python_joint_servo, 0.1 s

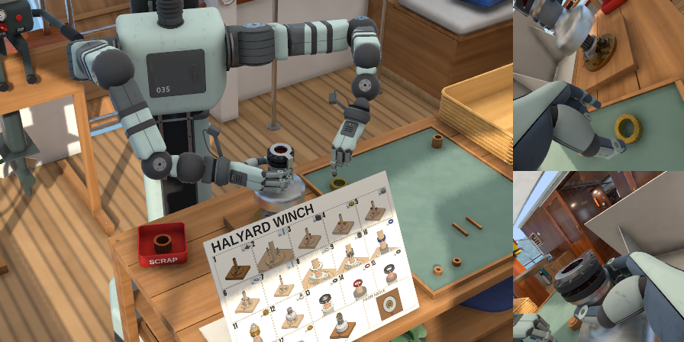R joints 117 -10 16 84 -60 17 32, 498 186 189, -38 92 -13, 92 38 1, 44, tips 12 11 104, 17 67 105, 3 68 105, -11 69 102. L joints 105 100 87 122 64 -14 -102, 372 369 78, 0 -1 -100, -77 64 -1, 37, tips 13 -5 105, 12 -73 106, 5 -37 62, -8 -34 55. Torso joints 696. Base. Camera 1838 -141 1172, -79 16 -59, 20 98 0
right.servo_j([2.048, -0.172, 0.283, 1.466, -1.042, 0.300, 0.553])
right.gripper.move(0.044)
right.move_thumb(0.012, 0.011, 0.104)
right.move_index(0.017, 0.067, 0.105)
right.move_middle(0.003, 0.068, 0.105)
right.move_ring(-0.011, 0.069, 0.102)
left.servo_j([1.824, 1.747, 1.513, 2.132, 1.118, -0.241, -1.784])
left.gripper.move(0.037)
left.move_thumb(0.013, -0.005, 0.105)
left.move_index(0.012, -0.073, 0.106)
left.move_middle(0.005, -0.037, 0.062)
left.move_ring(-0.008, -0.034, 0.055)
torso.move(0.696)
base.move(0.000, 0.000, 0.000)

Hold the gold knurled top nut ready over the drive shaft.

right.servo_j([2.050, -0.169, 0.281, 1.466, -1.045, 0.297, 0.553])
right.gripper.move(0.029)
right.move_thumb(0.016, 0.049, 0.092)
right.move_index(0.017, 0.045, 0.100)
right.move_middle(0.004, 0.055, 0.102)
right.move_ring(-0.010, 0.063, 0.102)
left.servo_j([1.824, 1.748, 1.513, 2.133, 1.118, -0.241, -1.784])
left.move_middle(0.005, -0.037, 0.061)
